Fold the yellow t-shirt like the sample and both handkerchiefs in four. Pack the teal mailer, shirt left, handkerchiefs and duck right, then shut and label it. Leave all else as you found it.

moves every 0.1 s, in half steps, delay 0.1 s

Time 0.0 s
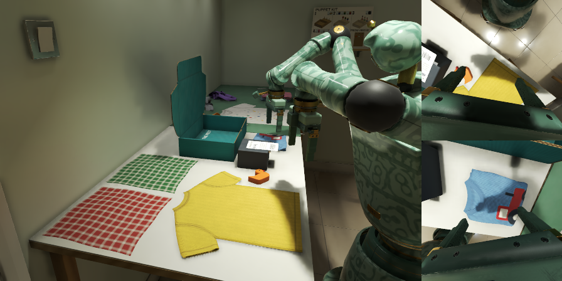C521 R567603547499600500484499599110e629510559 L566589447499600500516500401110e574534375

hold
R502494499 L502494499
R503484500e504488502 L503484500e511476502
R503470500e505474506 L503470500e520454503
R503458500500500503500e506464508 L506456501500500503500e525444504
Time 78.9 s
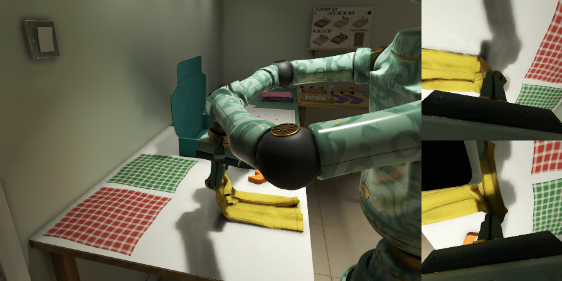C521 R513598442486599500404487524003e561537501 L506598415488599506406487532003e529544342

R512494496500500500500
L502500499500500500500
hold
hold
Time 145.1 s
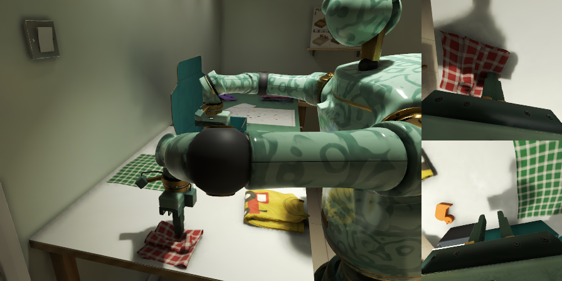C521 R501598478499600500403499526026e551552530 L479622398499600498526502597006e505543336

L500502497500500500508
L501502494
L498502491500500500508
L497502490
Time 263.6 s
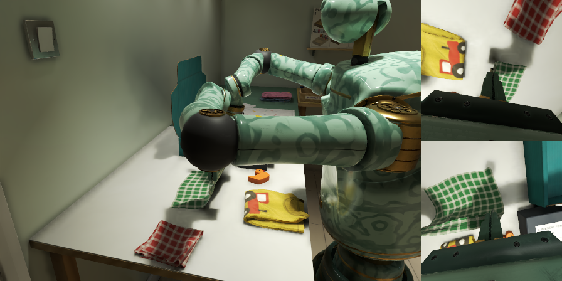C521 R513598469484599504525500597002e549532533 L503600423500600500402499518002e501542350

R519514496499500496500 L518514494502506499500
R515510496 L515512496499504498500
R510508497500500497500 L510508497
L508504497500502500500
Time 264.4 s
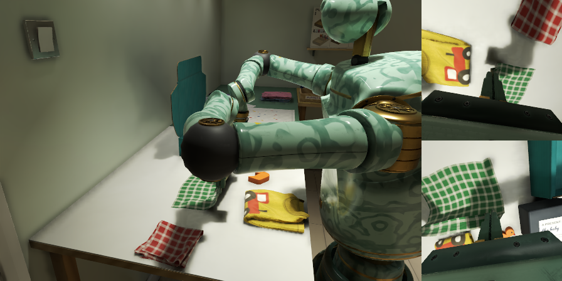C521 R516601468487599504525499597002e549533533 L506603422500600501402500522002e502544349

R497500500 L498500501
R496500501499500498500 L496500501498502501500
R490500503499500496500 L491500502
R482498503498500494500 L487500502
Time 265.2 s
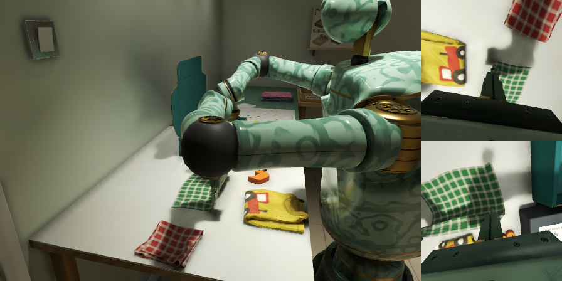C521 R509602470495600502525500597002e547535531 L501604423500600500403500524002e501544351

R460506507 L470508507
R459508508500500497500 L470510507500502500500
R460512507 L472514506
R460518507 L472516506
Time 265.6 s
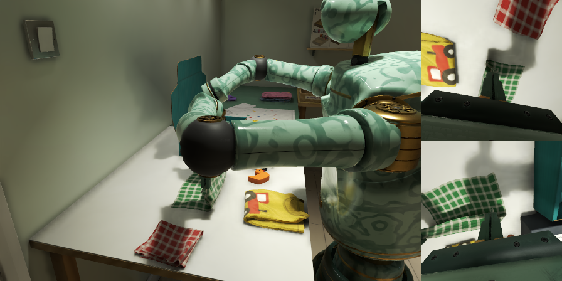C521 R501603472500600500525500597002e545538528 L495606425500600499403500525002e501545353

R460522507 L472518506
R463522508 L472520506
R468524507 L475522506
R469526506 L478522507
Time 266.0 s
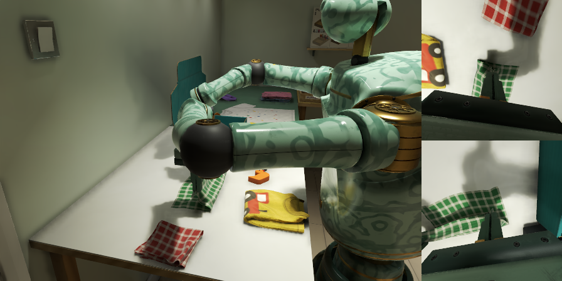C521 R493608473500600500525500597002e542542525 L488610426500600499403500525002e500547356

R474530505 L481522504
R476530505 L481524504
R478530504 L482526503
R481528504 L485524504
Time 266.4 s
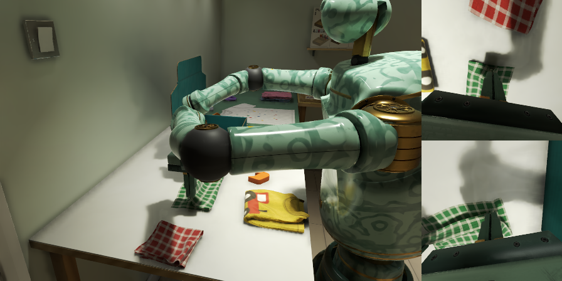C521 R487615474500600500525500597002e540547522 L484615427500600499403500525002e500550358

R487526502 L490520503
R491520502 L491516502
R496514501 L496512501
R496508501 L498506501
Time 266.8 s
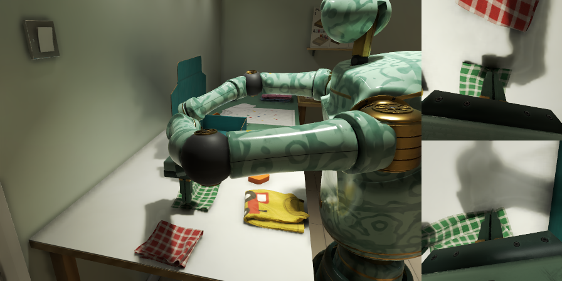C521 R484621475500600500525500597002e539551520 L481620428500600499403500525002e500553359

L500502500
hold
hold
hold
R503502500497500500500 L501502502502500503500
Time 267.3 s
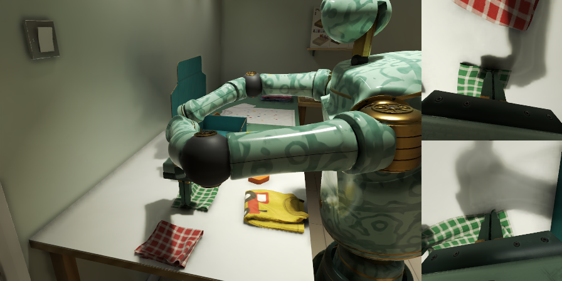C521 R484621475500600500525500597002e539551520 L481620428500600500403500525002e500553359

R503504500494500499500 L501506502504500505500
L500506500
R500500500
hold
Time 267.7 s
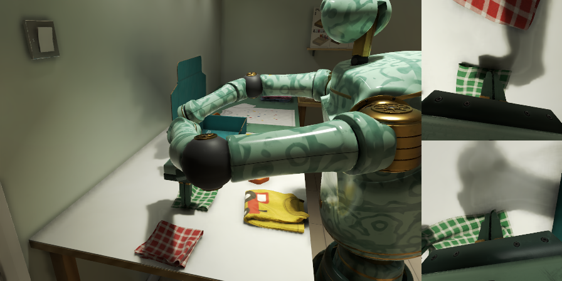C521 R484622475500600498525502597002e540552520 L481622428498600501403498525002e500554358

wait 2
R500502500 L503504500
R500504500501500502500 L502508499
R500506500 L502508499
R500504500 L502504499
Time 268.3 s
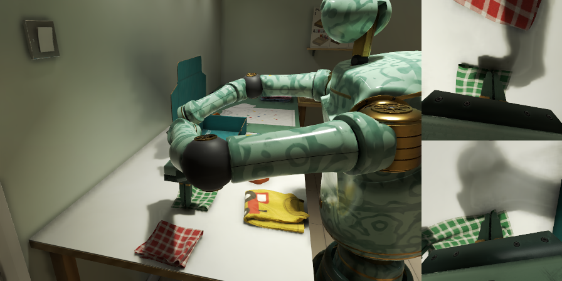C521 R483623475500600498525502597002e540552520 L481623428498600501403498525002e500555358

R500504500 L502504499
R501504502500500500514 L500504500500498500514
R502504503500500500507 L498504501500498500507
R502504506500500500503 L496504501500500500506
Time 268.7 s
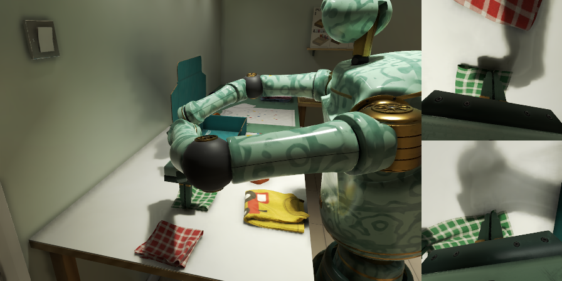C521 R484623475499600498525502597015e540553520 L481623428497600501403497524016e500555358

R502502506 L496504501500500500496
R502502506500500500505 L494502502500500500505
R503502508 L494502502
R503500508500500500505 L494502502500500500506
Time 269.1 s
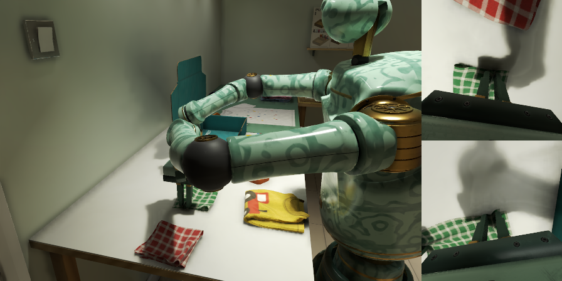C521 R484623476499600498525502597018e540553521 L480623428498600501403498524018e500555359

R502500506 L494502502
R502502506500500500505 L494502502498500501505
R502502506 L493500500
R502502506 L496502501500500500497
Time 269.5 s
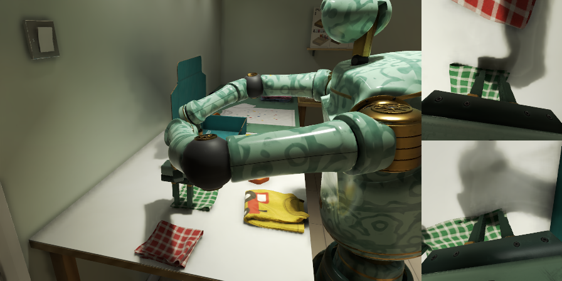C521 R484623478499600498525502597027e541553522 L479623429498600500403498524029e500554360

R501504504
hold
hold
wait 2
R501500502 L499500498500500500503
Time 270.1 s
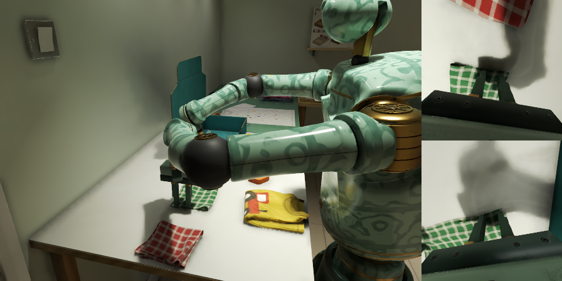C521 R484623478499600498525502597027e541553523 L478623429498600500403498524026e500555360

R501496502 L499496498
R501492502 L500492500500500500497
R501486502 L501488502
R500482500 L503484500
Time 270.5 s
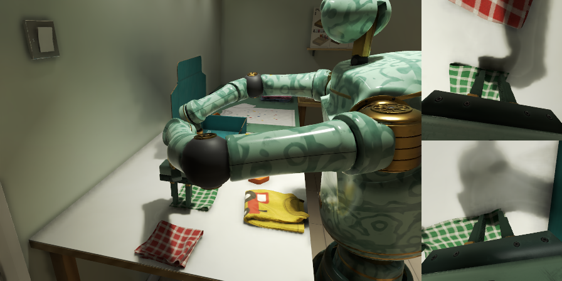C521 R484621478499600498525502597028e541552523 L478621429498600500403498524026e500554360

R502480499 L502482499
R502480499 L500480497501502502500
R500480500 L502480499
R502484499 L500478497500510500500
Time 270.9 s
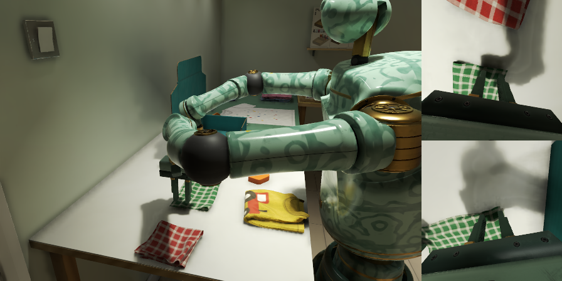C521 R484618478499600498525502597028e541549523 L478618428497600501403497525026e500552359

R502488496 L501478494499520498503
R504488492 L499480486499526498500
R505488486 L499480478500528500500
R507490482 L498480471500528500500
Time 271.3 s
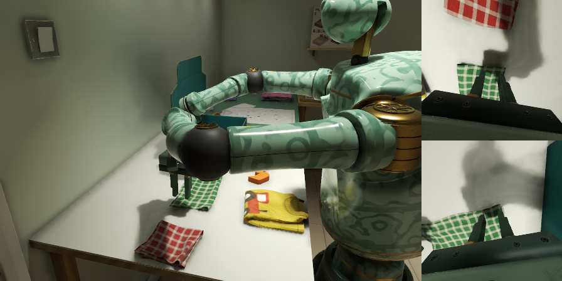C521 R485615477499600498525502597028e541548523 L478614426498600501408498539029e500548357

R508490481 L499480466499530498500
R509490478 L498480461499530498500
R509492476 L497482460500530500500
R510494473 L498484457500530500503
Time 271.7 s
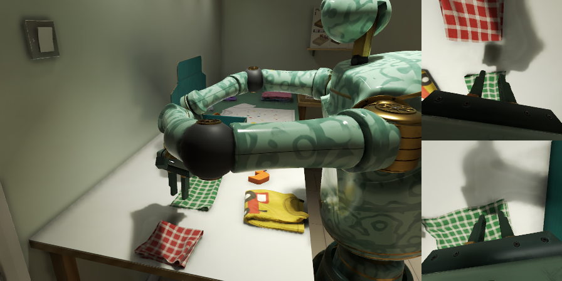C521 R486613472499600498525502597028e540546522 L477609418499600501420498560029e501544350

R510494473 L498484457499528498500
R511494474 L499486458499528498500
R510496477 L497488460499530498500
R508498477 L498490461500532500500
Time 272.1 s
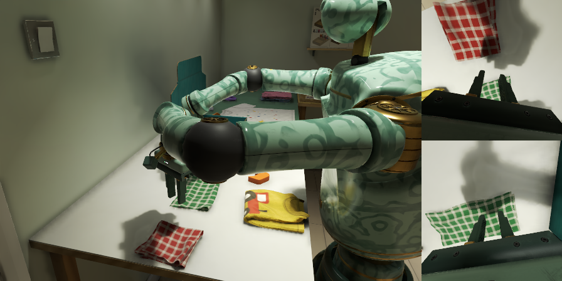C521 R488612467499600498525502597028e539545519 L477607410500600501433499574032e504542342

R506500478 L500490463500534500500
R508500477 L498492461500536500503
R506502475 L500494460500538500500
R507504472 L502494459500538500500
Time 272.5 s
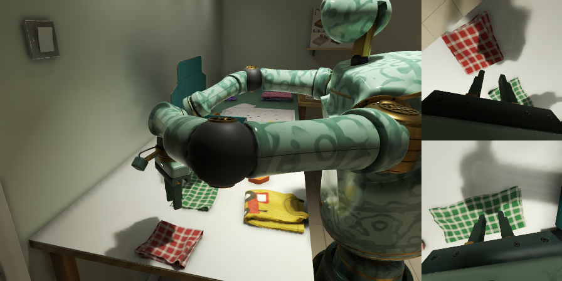C521 R489612462499600498525502597028e537545517 L476605401500600501458499591035e506540335

R508504474 L502494459500538500500
R508504477 L500494460500540500500
R508506477 L500494463500540500500
R506508478 L501494464500538500503
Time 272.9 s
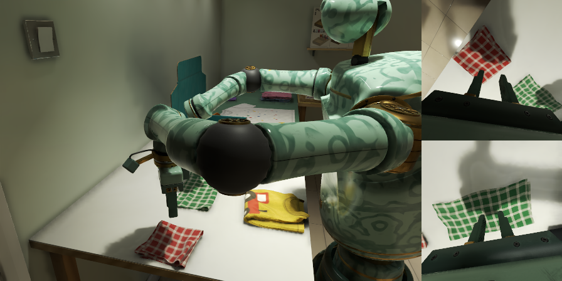C521 R491614456499600498525502597028e536546513 L476604392500600501485499599035e510538329

R506508481 L502496469500538500500
R504506485 L499498476500538500500
R502508489 L498498481500534500500
R502508493 L498498487500526500500
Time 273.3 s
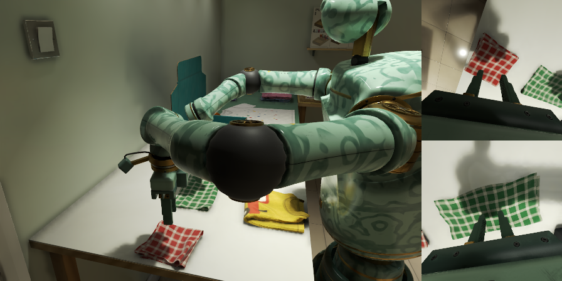C521 R491615453499600498525502597028e535547511 L476604387500600501510499600038e512537325

R502508496 L500498490500518500500
R503508498 L501498494500514500500
R502508499 L500498497500510500500
R502504499 L500500500498506501500
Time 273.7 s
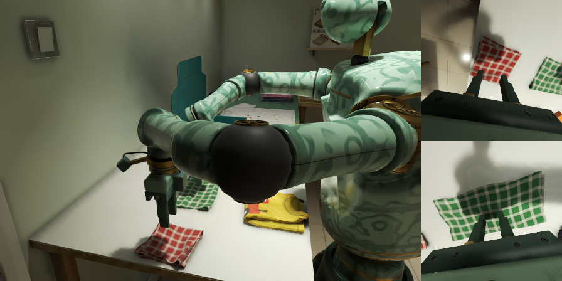C521 R492617452499600498525502597028e535548510 L475604385500600501523499597038e513537324

hold
L502498499500502500500
R500500500 L502498499
hold
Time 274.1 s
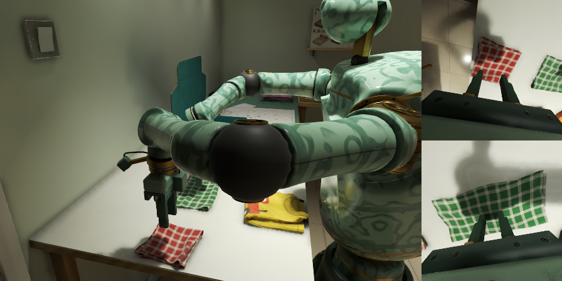C521 R492618452499600498525502597028e535548510 L475604385500600500526500597038e513537324

hold
R506504498
R509510496
R508512497
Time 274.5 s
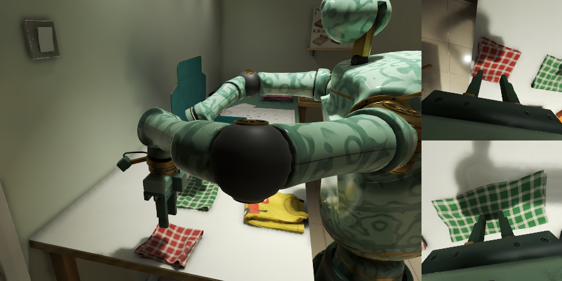C521 R492619452499600498525502597028e535549510 L475604385500600500526500597038e513537324

R506512498
hold
hold
R502498499
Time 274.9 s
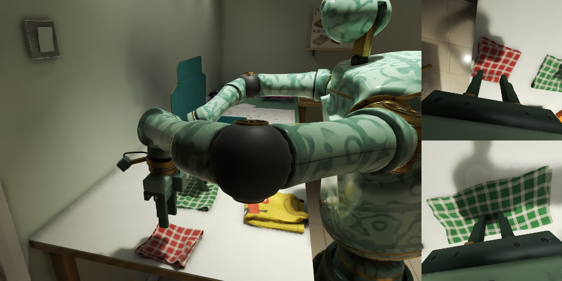C521 R493621452499600498525502597028e535550510 L475604385500600500525500597038e513537324

hold
R502500499
R500506500
R501512502
R501514502
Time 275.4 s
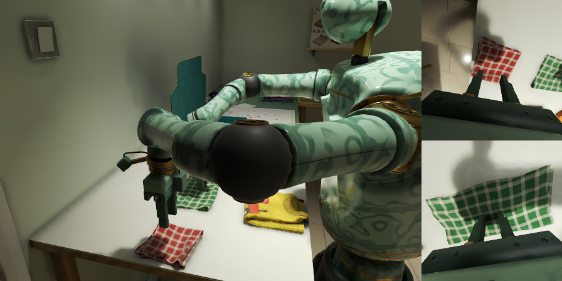C521 R493622452500600498525502597028e535551510 L475604385500600500525500597038e513537324

R500514500
R502512499
hold
R500508500
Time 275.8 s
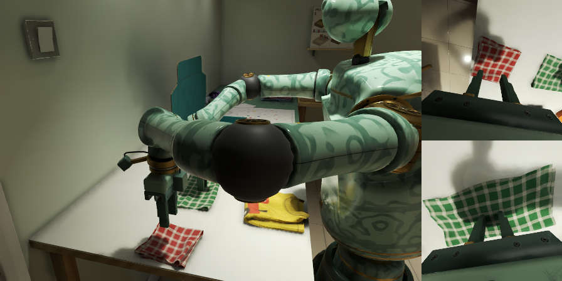C521 R493623452499600498525502597028e535551510 L476604385500600500526500597038e513537324

hold
R501506502
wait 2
R500506500498500501495
hold
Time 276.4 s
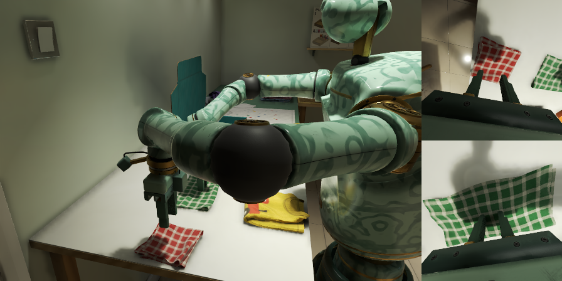C521 R493623452499600498525502597023e535551510 L475604385500600500525500597038e513537324

hold
R502506499
R502506499499502498496
hold
R502506499500500500495
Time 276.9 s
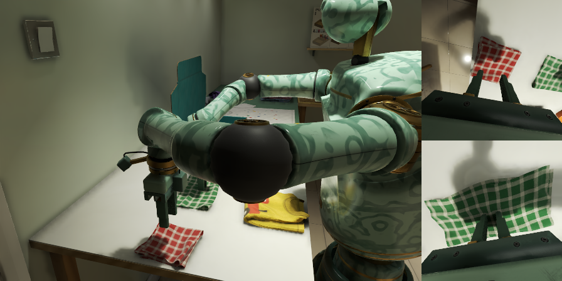C521 R493623452500600498526502597020e535551510 L475604385500600500525500597038e513537324

hold
R502506499500500500495
hold
R502506499500500500497
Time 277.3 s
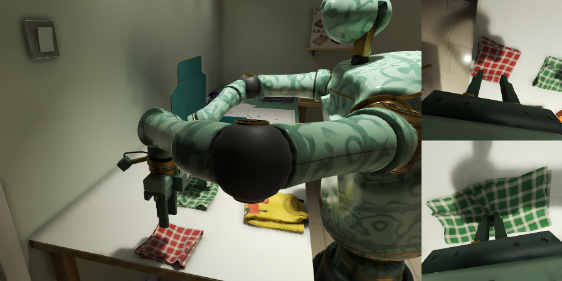C521 R493623452499600498525502597011e535551510 L475604385500600500525500597038e513537324

hold
R500506500497500500497
hold
R501506502500500500500
